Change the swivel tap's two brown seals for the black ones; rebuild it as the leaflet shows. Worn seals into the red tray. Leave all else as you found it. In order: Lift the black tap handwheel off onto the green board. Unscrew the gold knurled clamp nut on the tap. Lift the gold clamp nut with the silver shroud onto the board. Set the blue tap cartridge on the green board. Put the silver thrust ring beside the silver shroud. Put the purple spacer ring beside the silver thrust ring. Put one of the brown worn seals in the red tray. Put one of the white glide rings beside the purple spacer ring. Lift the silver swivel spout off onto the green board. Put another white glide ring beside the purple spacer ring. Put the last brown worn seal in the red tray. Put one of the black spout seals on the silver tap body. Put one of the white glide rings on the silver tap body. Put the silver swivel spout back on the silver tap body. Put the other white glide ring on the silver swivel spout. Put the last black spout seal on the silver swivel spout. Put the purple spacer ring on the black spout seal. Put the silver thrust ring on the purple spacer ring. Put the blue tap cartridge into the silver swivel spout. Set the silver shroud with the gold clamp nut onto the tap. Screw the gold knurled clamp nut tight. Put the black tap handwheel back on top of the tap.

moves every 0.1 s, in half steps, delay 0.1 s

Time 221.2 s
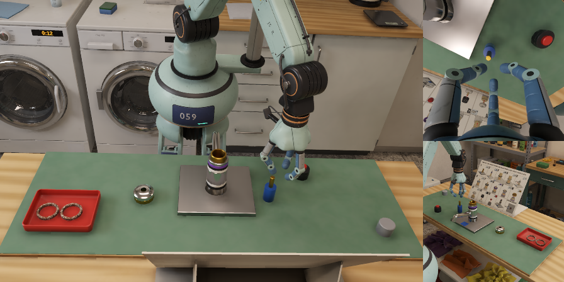C538 R554662423500600500600500497028t500478647i519511647m481511646e521549486

R487500506500534500500
R487502506500534500500
R487506506499534502500
R490508505499532502500
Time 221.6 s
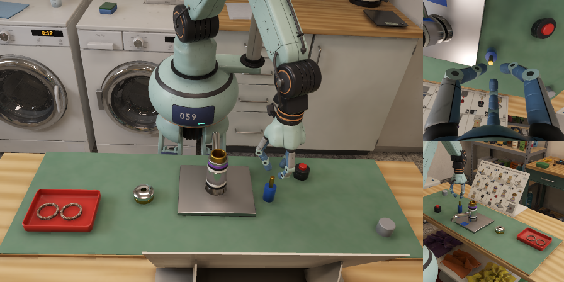C538 R551662425500600500596500471028t500478647i519511647m481511646e520547488

R492508504500526500500
R497508501500520500500
R500504500500512500500
R500502500
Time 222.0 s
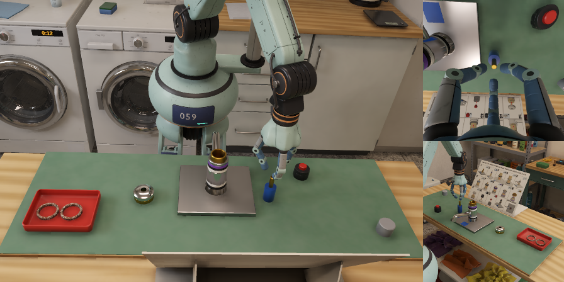C538 R550664425500600500588500452028t500478647i519511647m481511646e519548487

hold
hold
R502514501
R501528503
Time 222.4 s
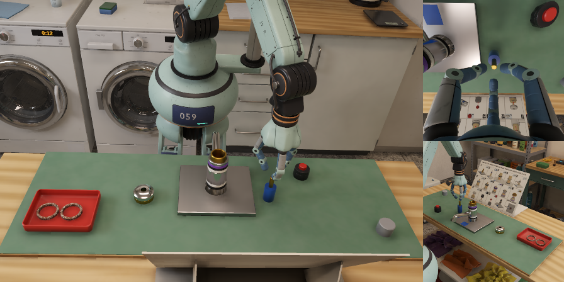C538 R550664425500600500587500451028t500478647i519511647m481511646e519548487

R502538501
R500538500
R500532500
R500520500
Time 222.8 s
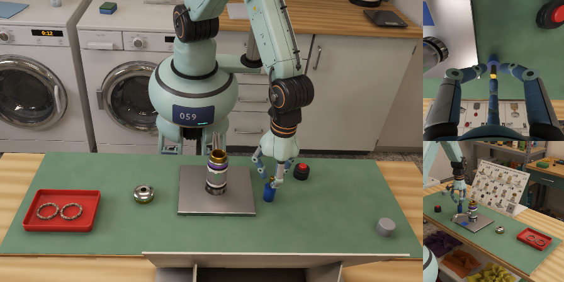C538 R550671426500600500587500451028t500478647i519511647m481511646e521551484

R500510500
hold
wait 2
Rt500505500i496498500m504498500
hold
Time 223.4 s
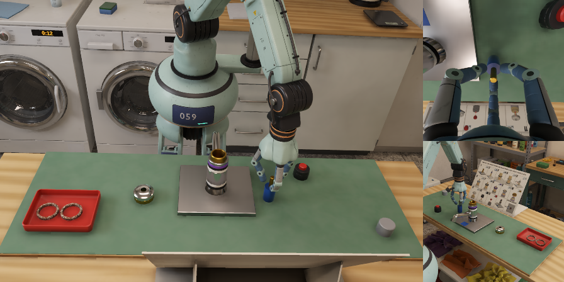C538 R550674426500600500587500451028t500478647i519511647m481511646e521552483

Rt500505500i496498500m504498500
Rt500505500i496497500m504497500
Rt500505500i496497500m504497500
Rt500505500i495497500m504497500
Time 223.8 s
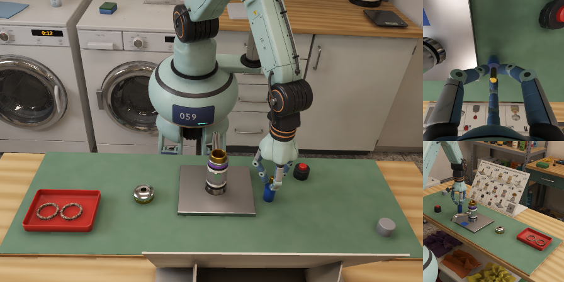C538 R550674426500600500587500451018t500484647i515509647m485509646e521552483

Rt500505500i495498500m504498500
Rt500505500i495498500m504498500
Rt500502499i498499499m502499499
Rt500507496i491494494m509494494
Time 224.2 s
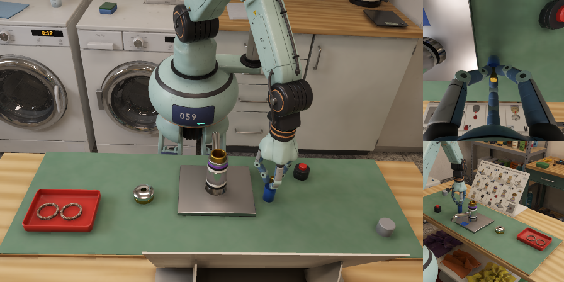C538 R550674426500600500587500451009t500489648i511506648m488507647e521552483

Rt500513492i484490489m517490489
Rt500516490i480488486m520488486
hold
R500496500
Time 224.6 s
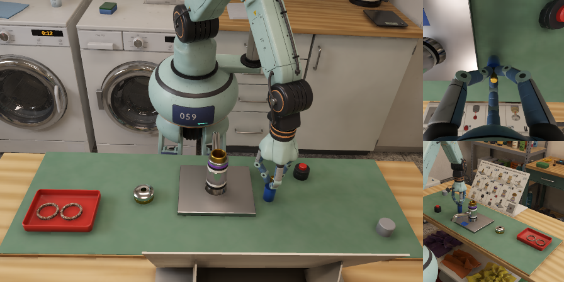C538 R550674426500600500587500451006t500490646i510505646m490506646e521552483

R500488500t500514492
R500474500
R497458501
R487440502
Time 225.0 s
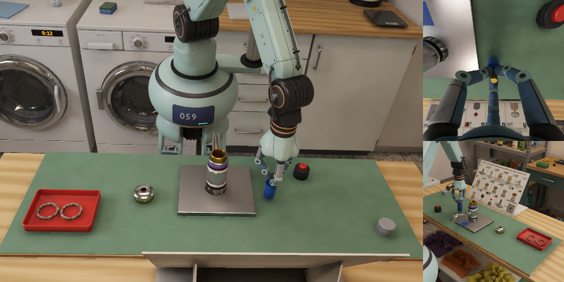C538 R550672426500600500587500451006t500490646i510505646m490506646e521551484

R471426505
R453418508
R439424511
R430430513
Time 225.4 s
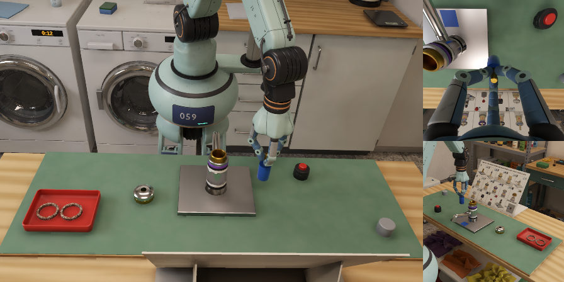C538 R542654427500600499587500451006t500490646i510505646m490506646e515543492

R424436513
R424442513
R424448513i479493487m520490487
R433462511
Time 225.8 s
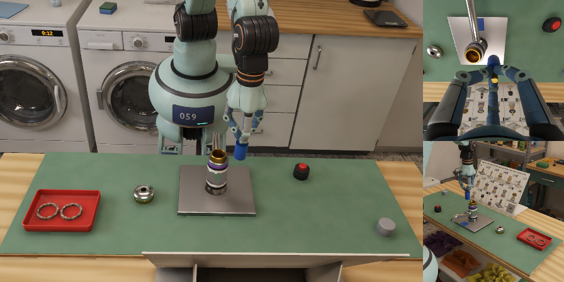C538 R526640430501600499587499451005t500491645i511503646m489505646e506535502

R446478509
R464494507i478494487
R480508502
R492512499
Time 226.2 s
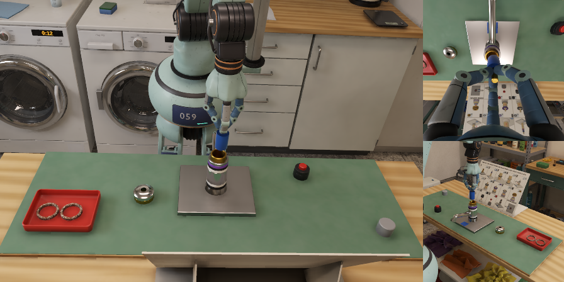C538 R515636432500600500587500451005t500491645i510504646m489505646e502532508

R497510501
R500506500
R500502500
Rt500512493i478494486
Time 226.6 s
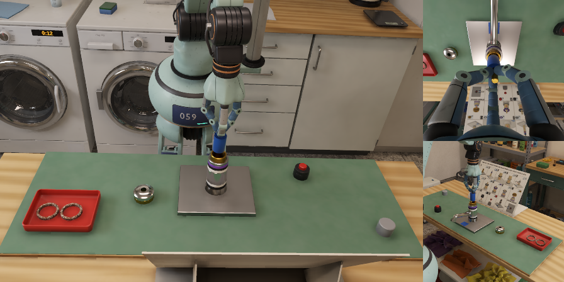C538 R514638432500600500587500451005t500492645i510504646m489505646e502532507

hold
Rm521491486
R499502502501500498500
R496506501497500495500
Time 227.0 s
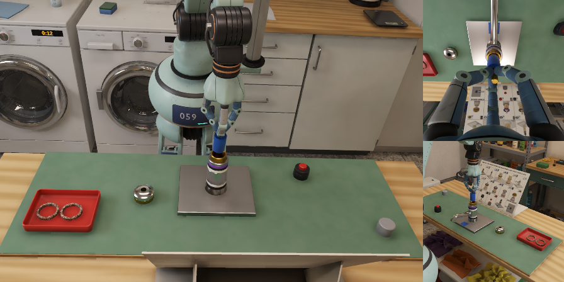C538 R514638432500600500587500451005t500492645i509505646m488505646e502532507

R496510501497502495500t500511494m523492487
R497512501499500496500
R500516500t500506497i484497491m517495491
R500516500
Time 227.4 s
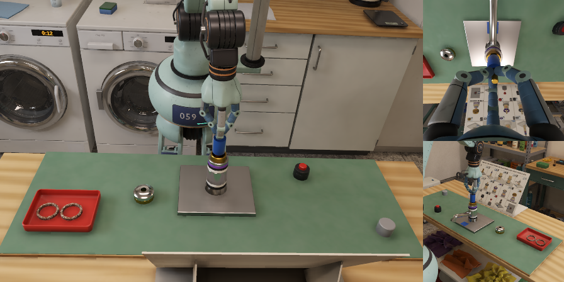C538 R514641432503600499587496451005t500492645i509505646m488506646e501532507

R499520502i483496491m519494489
R499528502
R500532500
R500532500
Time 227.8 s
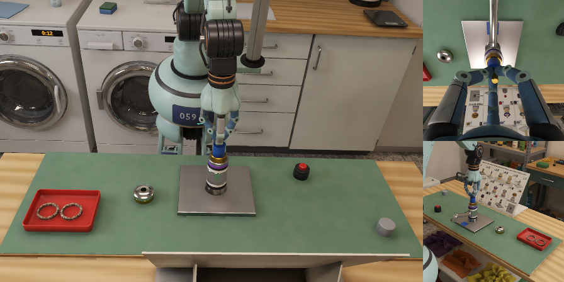C538 R514646432503600499587496451006t500492645i510506646m488506646e501533504

R500528500t500505497m520494489
R500520500
R500512500
Rt500505498
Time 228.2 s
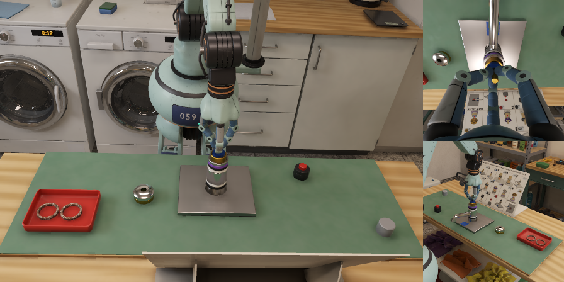C538 R514652432503600499587496451006t500491645i510505646m488506646e502535501

Ri482496490
Rm521494488
Ri481495489
Rt500503499i490498496m511497495
Rt500500499i499500500m500499500
Rt500498500i502501500m498501500
Rt500496500i503502500m497502500
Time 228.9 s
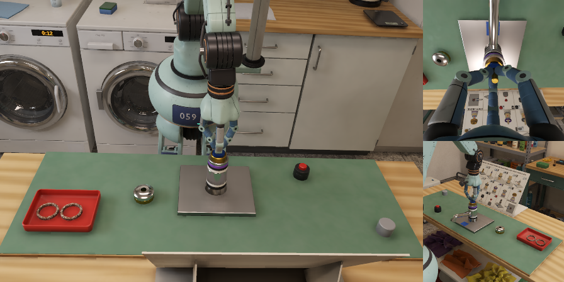C538 R514652432503600499587496451007t500491646i510506647m488506646e502535501

Rt500488500i509506499m492506499
Rt500483501i515509500m486509500
Ri511507500m491506500
hold
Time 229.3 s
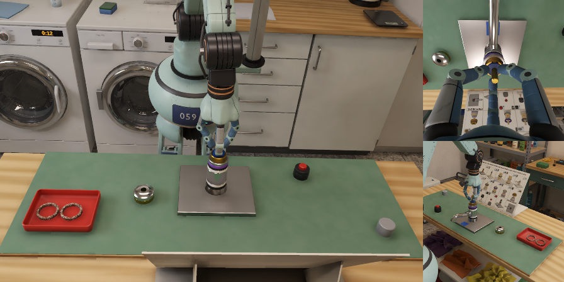C538 R514652432503600499587496451026t500480646i518510646m480511646e502535501

hold
hold
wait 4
R500484500t500490500i508505500m492505500
R500468500
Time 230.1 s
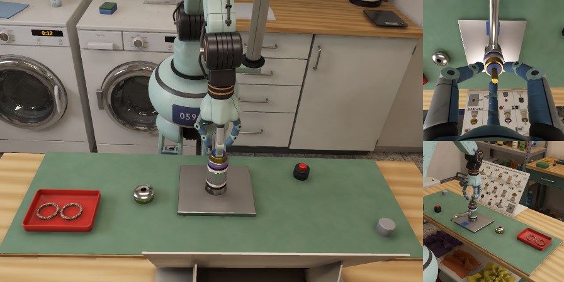C538 R514652432503600499587496451040t500472647i525514646m475514646e502535501

R497452501
R492448499500496500500
R470466494499492502500
R446496490501490503500
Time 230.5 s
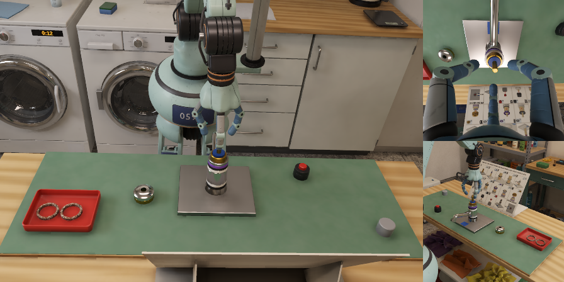C538 R513642432504600498588496452059t500463647i532519646m468518646e501532506

R427524486502484501500
R413542483500480500500
R409552482499480502500
R411554483501480503500
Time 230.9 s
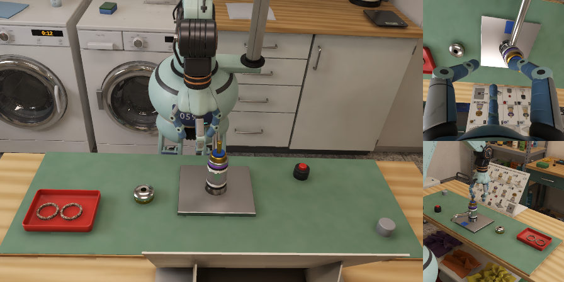C538 R498646429503600499593497462059t500462647i533519646m468518646e497534502

R411558483501480503500
R415560484499480504500
R423568485499480504500
R433572486499480502500
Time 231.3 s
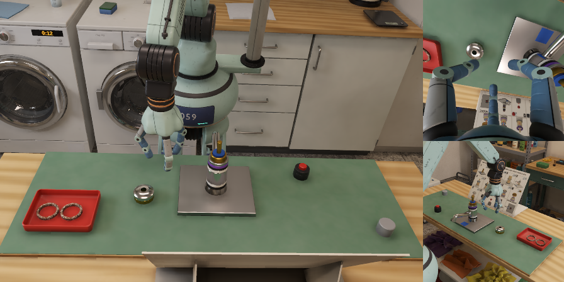C538 R478659426502600500597498477059t500462647i533519646m468519646e490541492

R453566490499484502500
R474554496499488502500
R490540499499492502500
R496526499499496502500
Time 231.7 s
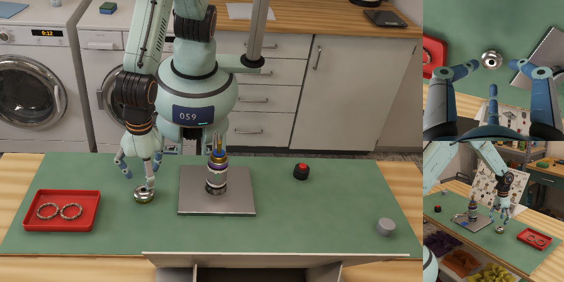C538 R467673424501600501599499489059t500462647i533519646m468519646e484549484

R498514499499498502500
R500510500
hold
hold
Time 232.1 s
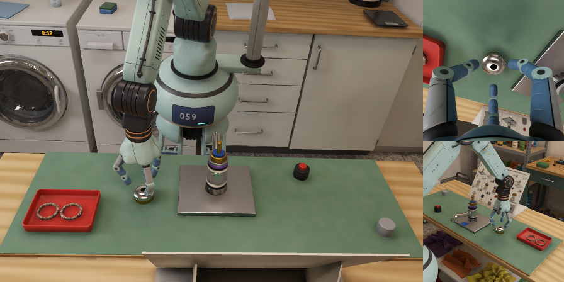C538 R466677424500600500600500492059t500462647i533519646m468519646e483551481

hold
R500514500
R499528502
R499534502
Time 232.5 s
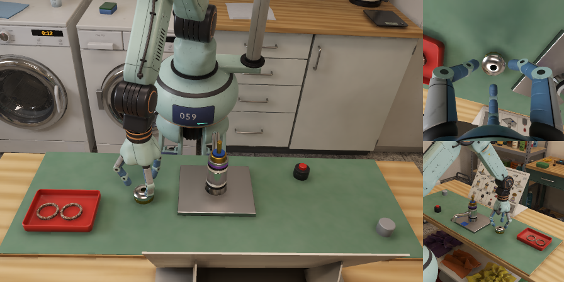C538 R467678424500600500600500492059t500462647i533519646m468519646e483551481

R500536500
R502530501
R500522500
R500510500
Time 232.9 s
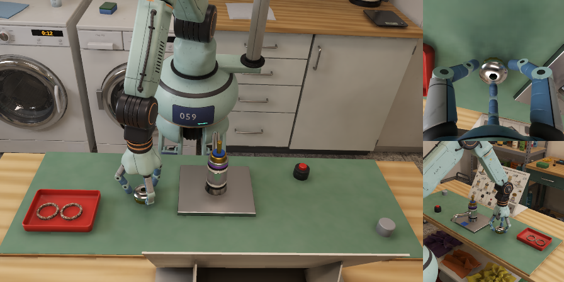C538 R467686424500600500600500492059t500462647i533519646m468519646e482555477

hold
hold
Rt500505500i496497500m504498500
hold
Rt500505500
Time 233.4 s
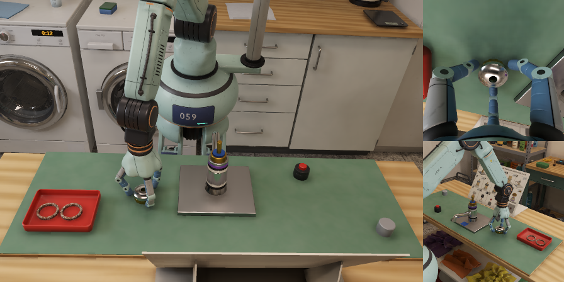C538 R467687424500600500600500492058t500463647i532519646m468518646e482556477

Rt500505500i496498500m504498500
Rt500501500i496498500m504498500
Ri496498500m499500500
Rt500504499i497498499m503498499
Rt500510497i491495497m510494497
Rt500515495i485491494m517491494
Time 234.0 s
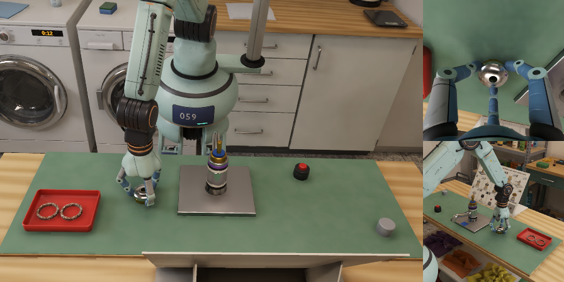C538 R467687424500600500600500492049t500467647i527516647m471516647e482556477

Rt500515495i484491493m517490493
hold
hold
hold
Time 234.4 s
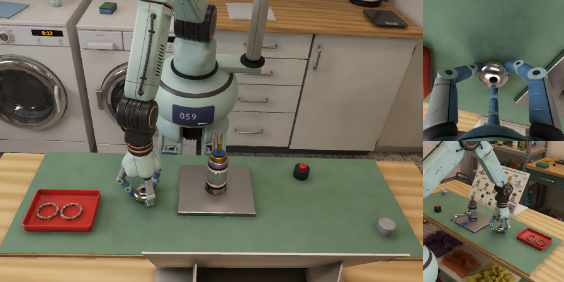C538 R467687424500600500600500492045t500470646i526516646m473516646e482556477

R500492500
R500480500
R502462501
R506442502
